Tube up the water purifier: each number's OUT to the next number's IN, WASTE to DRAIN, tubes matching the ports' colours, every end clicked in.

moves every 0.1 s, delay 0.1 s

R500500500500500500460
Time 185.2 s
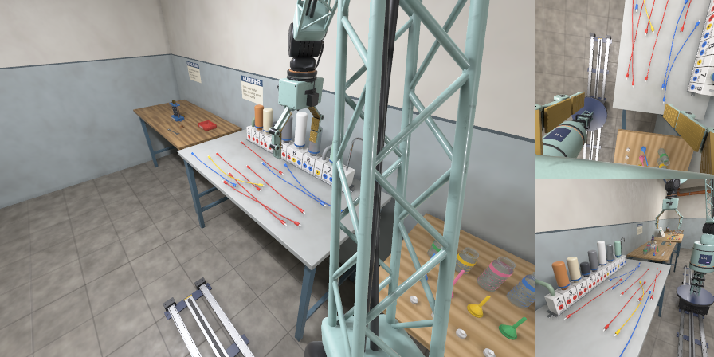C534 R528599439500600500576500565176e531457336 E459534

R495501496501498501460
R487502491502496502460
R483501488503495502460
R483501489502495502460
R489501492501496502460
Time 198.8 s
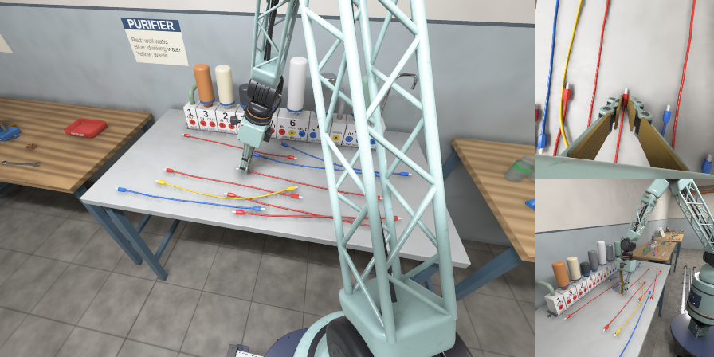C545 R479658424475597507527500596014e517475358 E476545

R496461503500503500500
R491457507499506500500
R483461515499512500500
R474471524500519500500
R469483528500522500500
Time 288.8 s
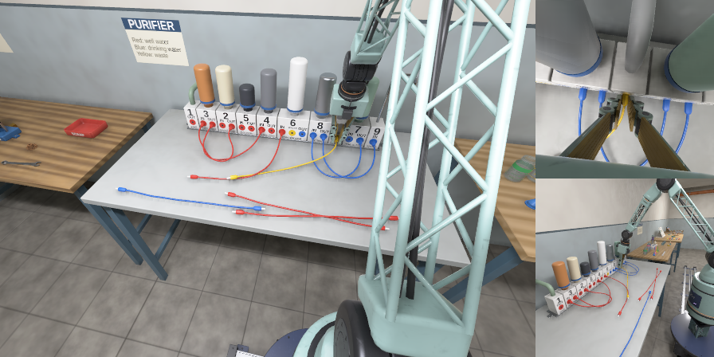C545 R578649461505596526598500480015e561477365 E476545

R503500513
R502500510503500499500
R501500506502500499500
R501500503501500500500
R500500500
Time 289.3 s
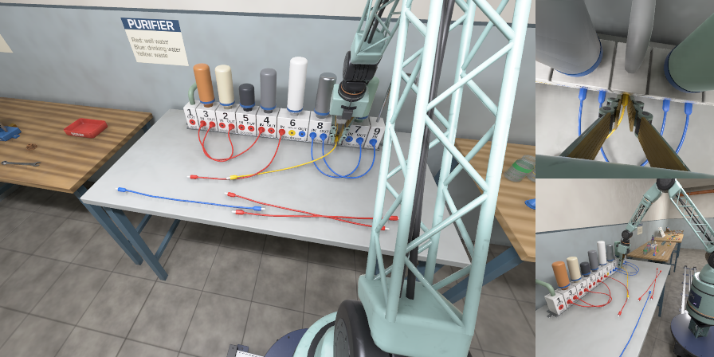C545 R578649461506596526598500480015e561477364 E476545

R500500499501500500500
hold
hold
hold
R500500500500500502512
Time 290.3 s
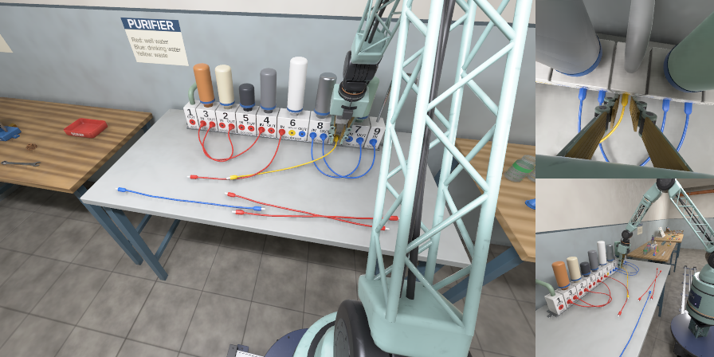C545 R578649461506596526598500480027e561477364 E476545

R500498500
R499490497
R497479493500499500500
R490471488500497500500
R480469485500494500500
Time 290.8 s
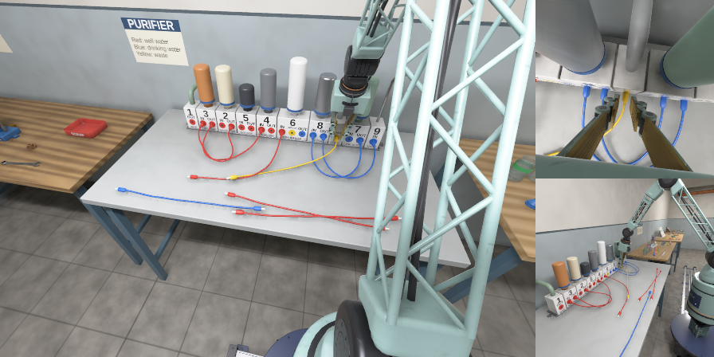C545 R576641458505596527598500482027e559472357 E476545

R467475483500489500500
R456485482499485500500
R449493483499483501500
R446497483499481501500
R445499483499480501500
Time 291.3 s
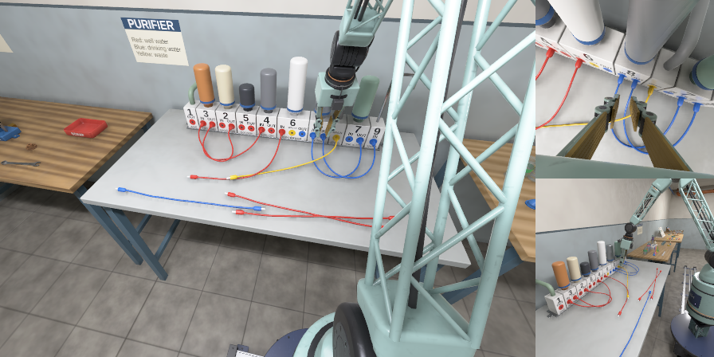C545 R553633449499596528600499509027e549464347 E476545

R443500483499480501500
R443500483498480502500
R443500483498480502500
R444501485499480502500
R443501484499479502500
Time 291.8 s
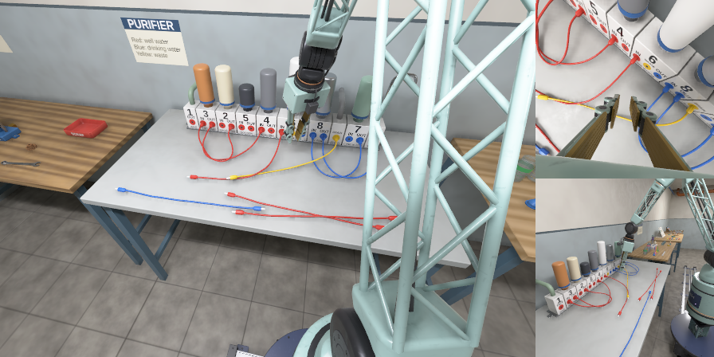C545 R522633440490596525590498544027e537462343 E476545

R443501483499479502500
R442501483499480502500
R443500483499480502500
R443500484499480502500
R443500484499480502500
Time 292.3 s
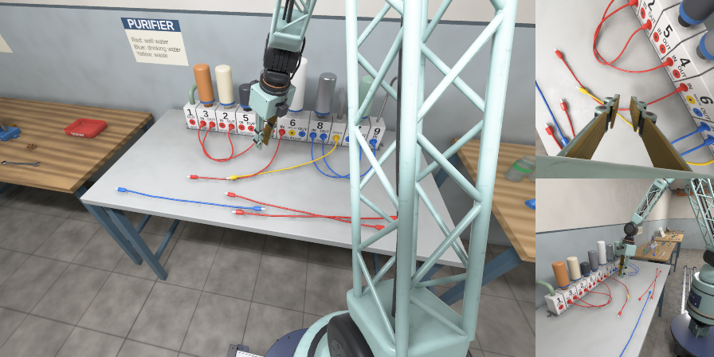C545 R491633431483597519568498574027e524462340 E476545

R442500484498479502500
R443501484498479502500
R442501484499480502500
R442501484499480502500
R442501485499480502500
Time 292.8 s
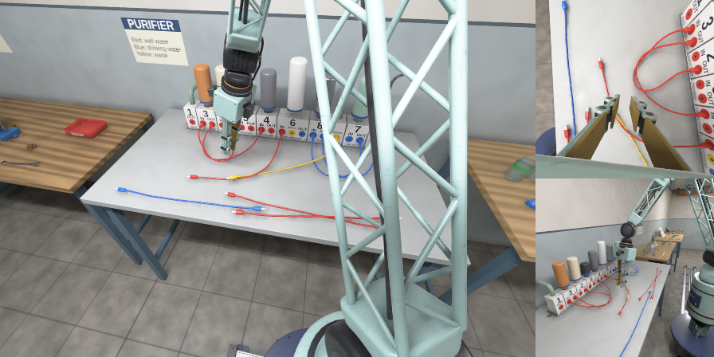C545 R461633423478597510536498593027e511464341 E476545

R444504485499481503500
R447508485499482503500
R454515487499484502500
R463522490500487502500
R478524495500492502500
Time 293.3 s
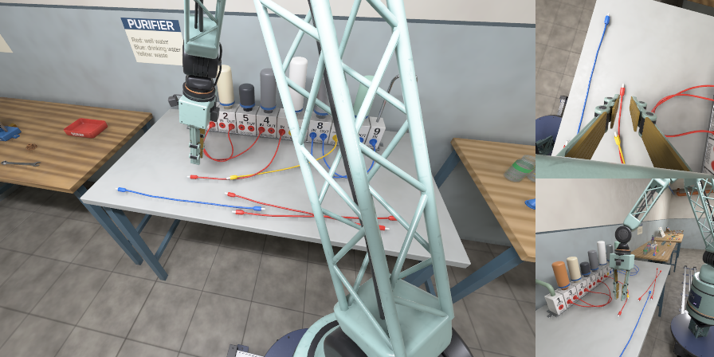C545 R435639415476597502506499600027e496471344 E476545

R492520499
R499511501
R500504500
hold
hold
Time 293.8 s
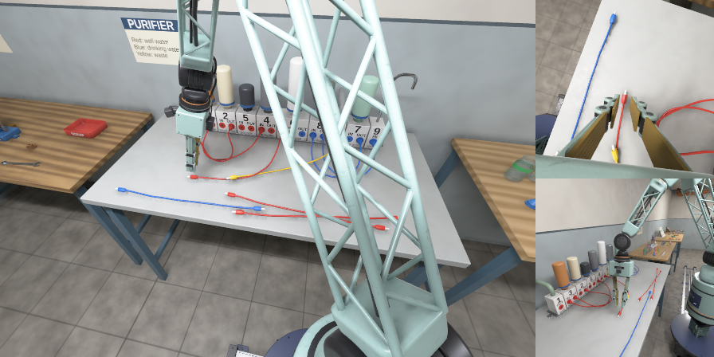C545 R433645415475597501503500600027e493474347 E476545

R500510500
R500521500
R500528500
R501525499
R501520500
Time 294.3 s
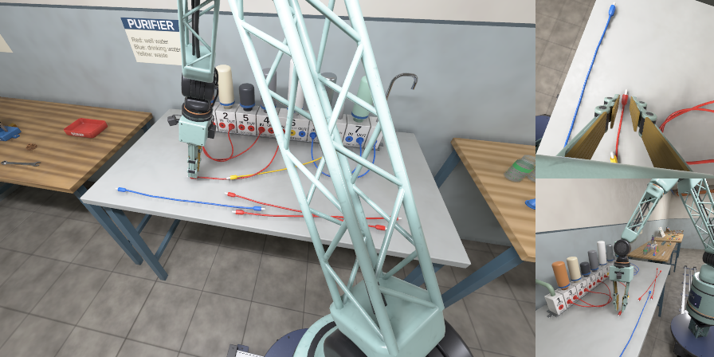C545 R433655415474597501503500600027e490479353 E476545

R500513500500501501500
R500506500
R500502500500500500500
hold
R500501500500500500490
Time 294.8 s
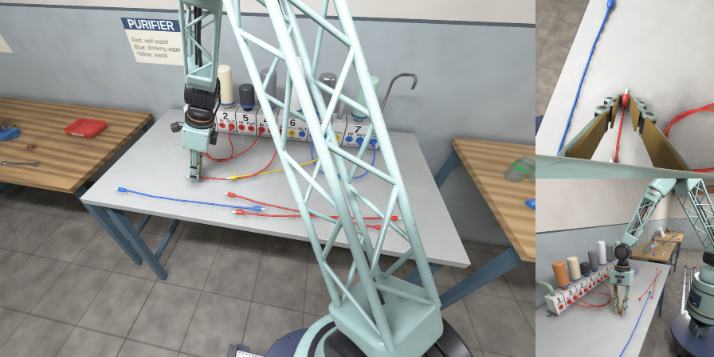C545 R433658415474597501503500600027e490481355 E476545

R500501500500500500490
R500501500500500500490
R499501500500500500490
R500500500500500500492
R500500500500500500492
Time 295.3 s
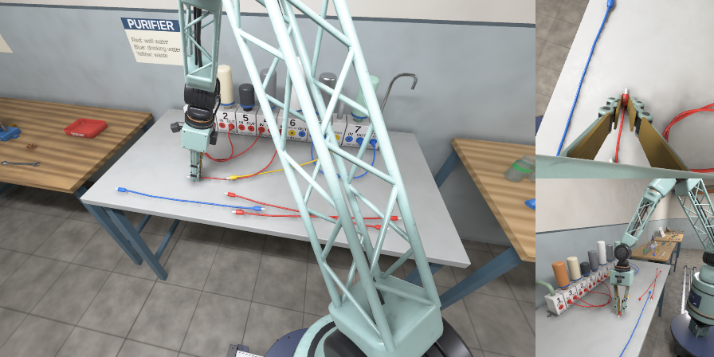C545 R433658415474597501503500600015e490481355 E476545

R500500500500500500492
hold
hold
hold
R500489500
R500475500
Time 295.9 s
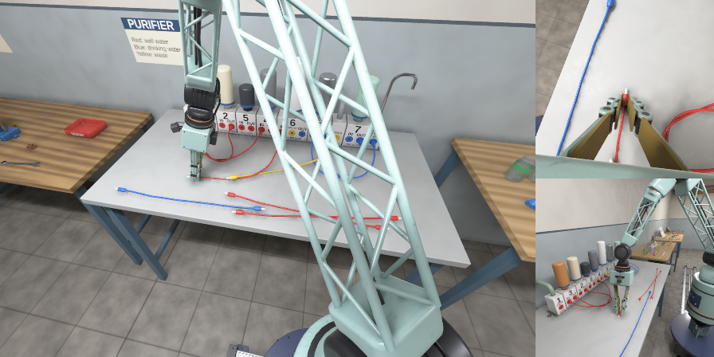C545 R433657415474596501503500600015e490480354 E476545

R503461502500503500500
R506456507500507500500
R514459515499515500500
R522469523499522500500
R527483529500527500500
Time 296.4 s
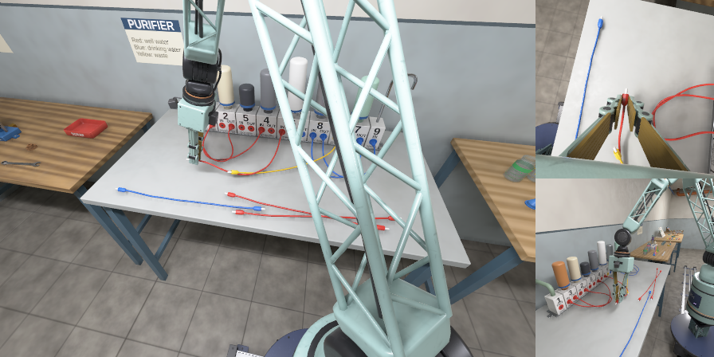C545 R439636421474596506525500597015e499469344 E476545

R527493530500528499500
R526499530501529499500
R527500530501529499500
R527501529501529499500
R527501530501529498500
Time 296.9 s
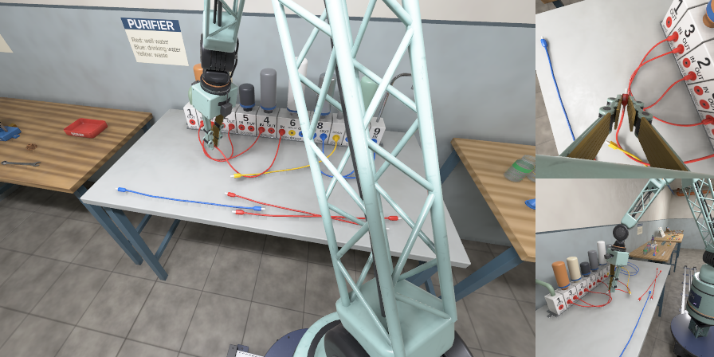C545 R453634437480596517571502570015e505469346 E476545

R526501530501529498500
R527500531502529498500
R527501531502529498500
R526501530501529499500
R526503531501529499500
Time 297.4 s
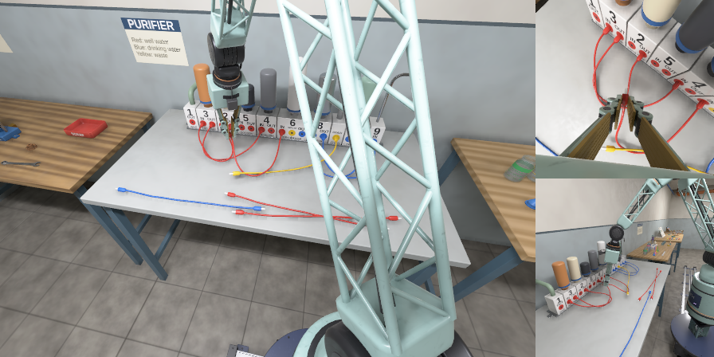C545 R468634453492597525597502524015e507472352 E476545

R527505532501528498500
R525510533501526498500
R522517532502523498500
R515525526502514499500
R508530520502506499500
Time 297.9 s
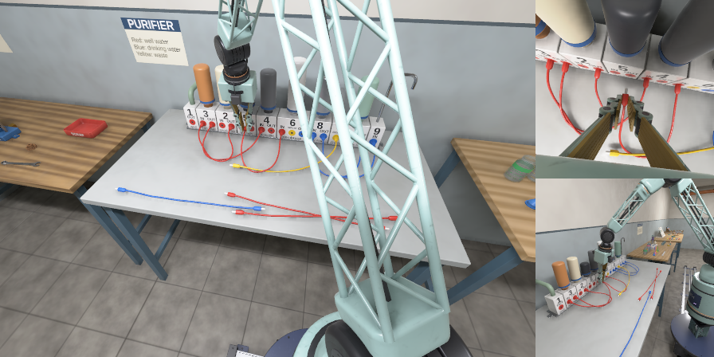C545 R480641469504597525598500481015e507482365 E476545

R504526516
R502518514
R501508508
hold
hold
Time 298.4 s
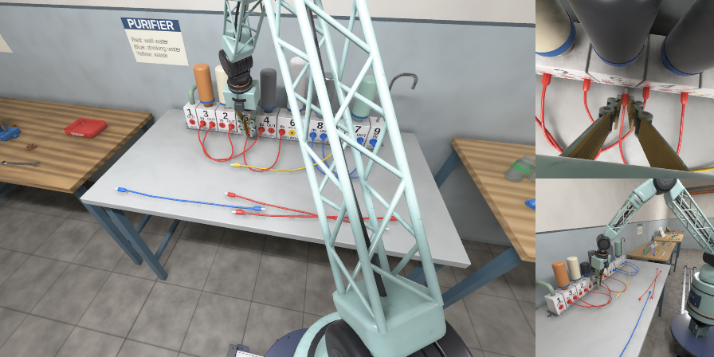C545 R481649475505596526598500480015e506488371 E476545

hold
R500501504
R501500507
R502500509
R502499509
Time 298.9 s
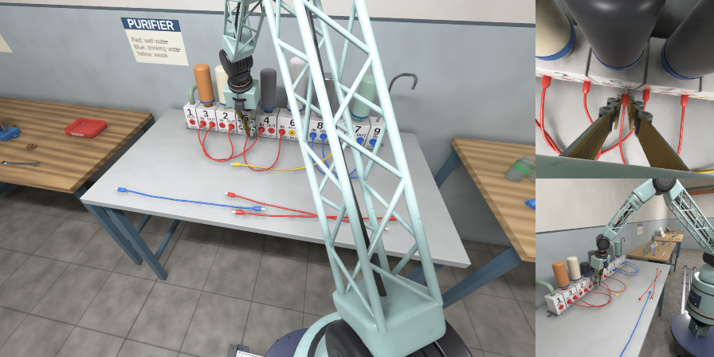C545 R482649478505597526598500480015e506489372 E476545

R502500509501500500500
R502500511502500500500
R502500514503500500500
R502500514504500500500
R503500516505499499500
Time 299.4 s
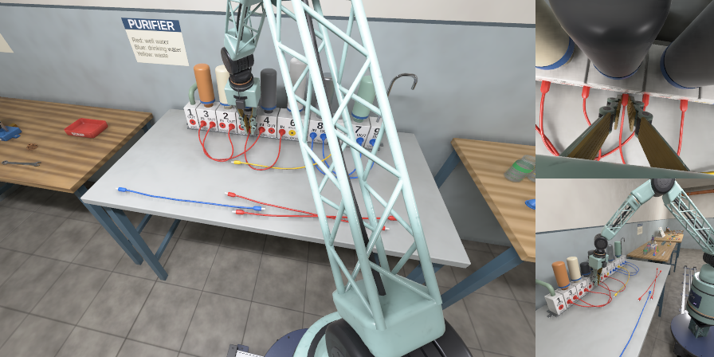C545 R482649480506597525598500479015e506491374 E476545

R503500517506499499500
hold
hold
R501500509503500500500
R500500505502500500500
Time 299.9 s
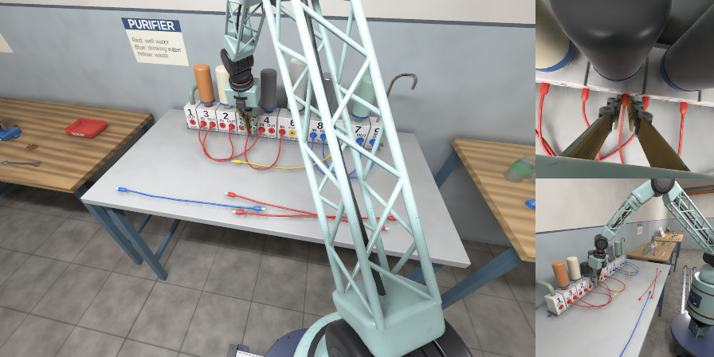C545 R483649481506596527598499480015e506491374 E476545

R500500502501500501500
R501500500500500501500
R501500500
hold
hold
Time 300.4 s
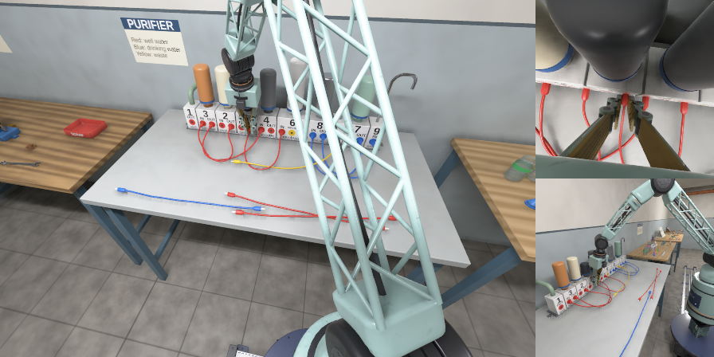C545 R482649481505596527598500480015e506490373 E476545

R501500499500500499512
hold
hold
hold
R499494499
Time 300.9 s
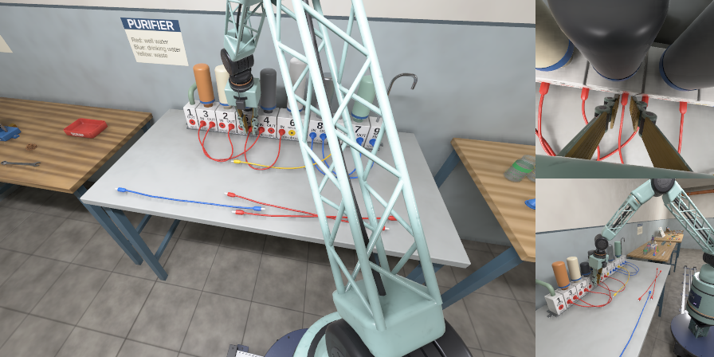C545 R483649480506596527598500480027e506490373 E476545

R499485496
R498474490500497500500
R497467483499492500500
R496469477499485500500
R495480475499478500500
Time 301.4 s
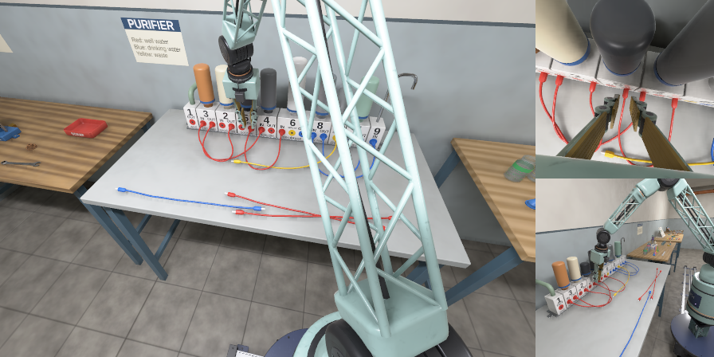C545 R481636474503596527600499492027e509480364 E476545

R495491476499474500500
R496497477499474501500
R496499478499474501500
R497500479498474500500
R496501479498474500500
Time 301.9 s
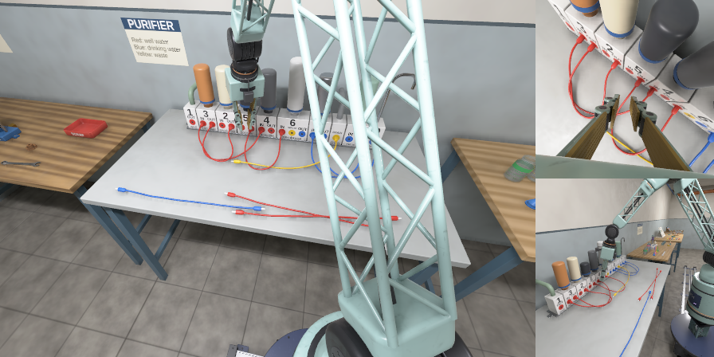C545 R479633461490596526592499540027e514473356 E476545

R496501479498474501500
R496500479498474501500
R496500479499473500500
R495500479499473500500
R495500479498473500500
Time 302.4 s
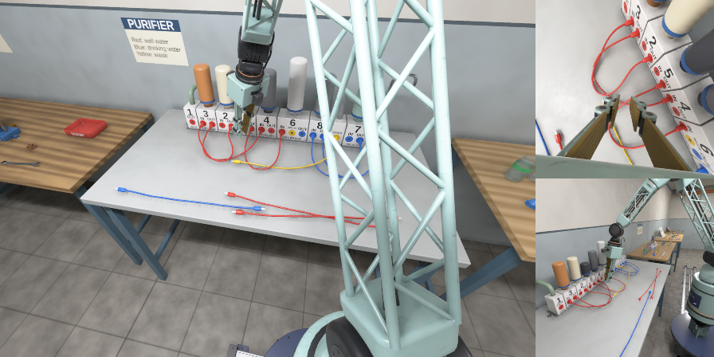C545 R476633450480596518562498579027e517470353 E476545

R496501479498473500500
R495504479499473500500
R495508480499474500500
R495517482498476500500
R497524485498481500500
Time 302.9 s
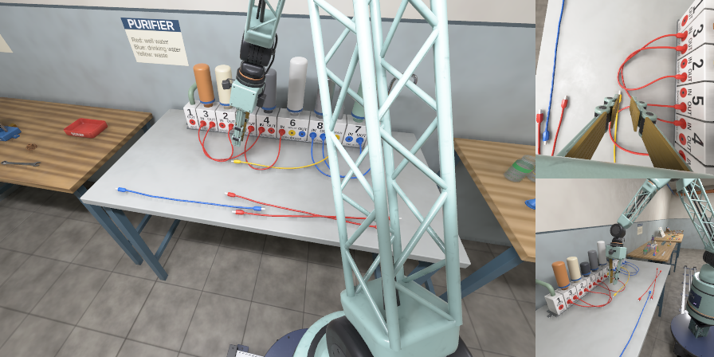C545 R474637439475597505517499599027e517471354 E476545

R498524492499490501500
R500517497
R500509500
hold
R500499500
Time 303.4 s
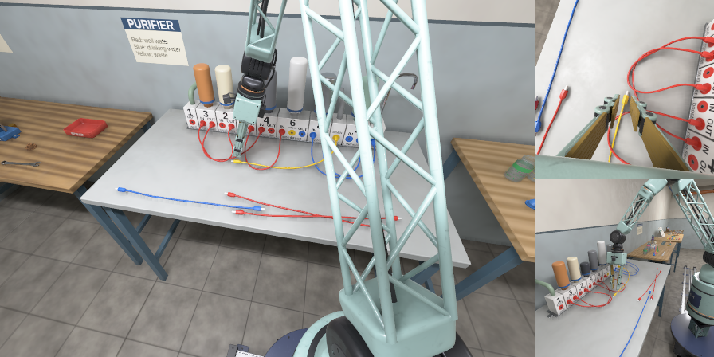C545 R473645437474596502508500600027e516475359 E476545

hold
R500502500500501500500
R500510499500506500500
R500519498500510500500
R499526498500510500500
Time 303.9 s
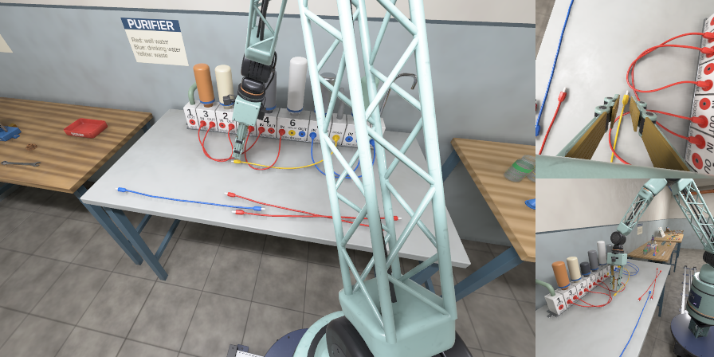C545 R473649436474596504516500599027e516476360 E476545

R500527499500507500500
R500521499
R500512499
R500505500
hold
